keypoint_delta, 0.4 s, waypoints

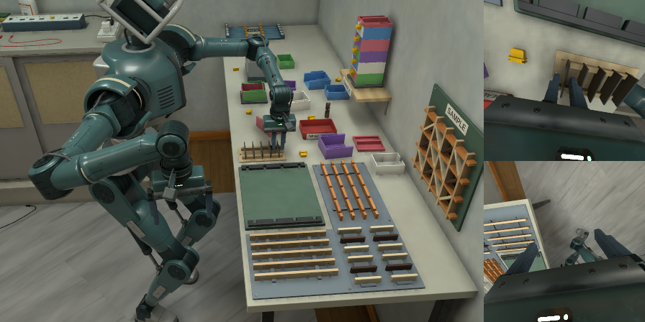R -144 714 775, 1 100 0, -98 1 -18, 110. L 121 927 1367, 0 100 0, -100 0 -6, 19. Base. Camera 960, -1 59 81, 100 1 0

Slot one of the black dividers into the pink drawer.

L499500500521500501483500499 B500500500
